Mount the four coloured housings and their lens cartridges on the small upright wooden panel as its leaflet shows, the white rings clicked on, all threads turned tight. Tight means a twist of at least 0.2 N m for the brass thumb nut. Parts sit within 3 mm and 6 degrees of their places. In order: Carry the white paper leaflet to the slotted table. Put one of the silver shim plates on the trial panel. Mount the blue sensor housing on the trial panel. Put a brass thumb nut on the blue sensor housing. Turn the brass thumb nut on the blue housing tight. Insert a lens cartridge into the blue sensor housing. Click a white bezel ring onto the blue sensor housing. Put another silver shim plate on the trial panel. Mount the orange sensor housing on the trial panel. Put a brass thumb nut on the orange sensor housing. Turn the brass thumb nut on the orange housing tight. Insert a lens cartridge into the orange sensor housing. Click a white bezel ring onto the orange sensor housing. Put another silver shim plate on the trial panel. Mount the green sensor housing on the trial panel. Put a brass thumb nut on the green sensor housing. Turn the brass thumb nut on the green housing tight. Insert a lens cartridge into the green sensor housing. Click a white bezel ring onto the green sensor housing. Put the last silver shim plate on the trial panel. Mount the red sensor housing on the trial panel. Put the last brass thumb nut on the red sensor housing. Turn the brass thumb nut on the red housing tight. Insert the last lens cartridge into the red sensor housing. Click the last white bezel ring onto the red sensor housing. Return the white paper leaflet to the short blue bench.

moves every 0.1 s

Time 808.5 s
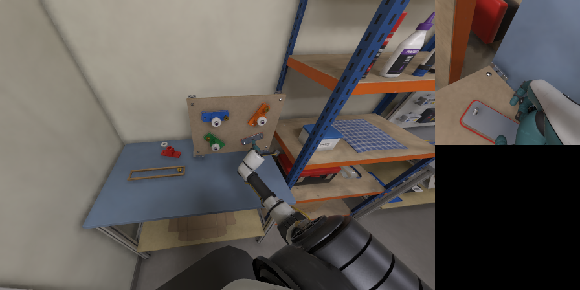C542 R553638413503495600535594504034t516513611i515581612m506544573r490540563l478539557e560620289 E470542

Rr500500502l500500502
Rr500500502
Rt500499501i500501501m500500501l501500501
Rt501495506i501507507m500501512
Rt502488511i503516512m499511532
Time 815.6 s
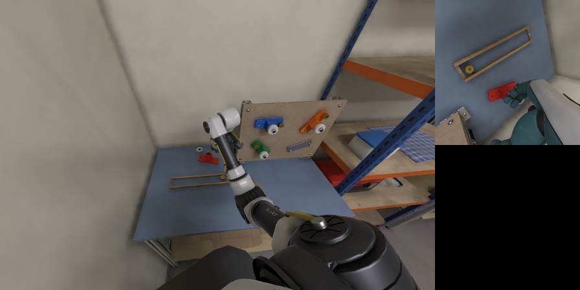C542 R506620390538575554417553485062t515508625i523586625m506585625r490540566l478539560e526613308 E470542

R470507517494511515500
R472509518494511515500
R474511518494511515500
R475514520495512515500
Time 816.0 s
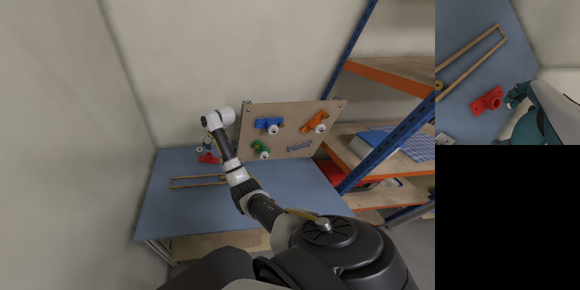C542 R495625397530586542406535495062t515508625i523586625m506585625r490540566l478539560e522608313 E470542

R477516521495512515500
R479519521495511515500
R482521521495511516500
R485525522495511516500
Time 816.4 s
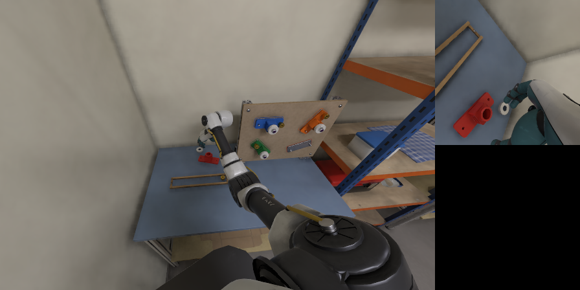C542 R487633405517594531402515508062t515508625i523586625m506585625r490540566l478539560e521604317 E470542

R488527522495511515500
R492530519496510512500
R496531514497508509500
R499521507499504505500
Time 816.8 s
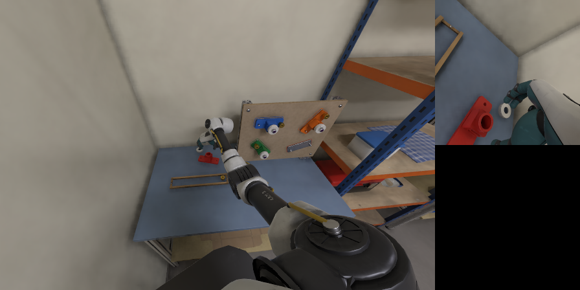C542 R483646412506597523402502520062t515508625i523586625m506585625r490540566l478539560e520599321 E470542

hold
R500499499501500501500
hold
hold
